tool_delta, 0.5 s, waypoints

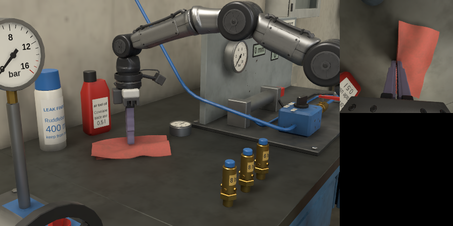R -102 341 931, 0 100 0, 25 0 -97, 2. Camera 361, 0 28 96, 100 0 0

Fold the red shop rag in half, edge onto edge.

R500521462500500500501
